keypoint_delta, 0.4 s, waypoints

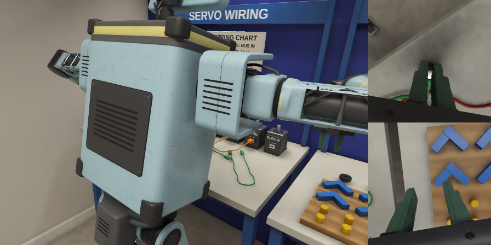R 490 344 748, 16 95 26, 85 1 -53, 36. L -342 548 1241, 1 100 0, -6 0 100, 7. Base. Camera 566, 1 34 94, 100 -2 0

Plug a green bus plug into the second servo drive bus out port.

L502473501500500492499500506 B500500500
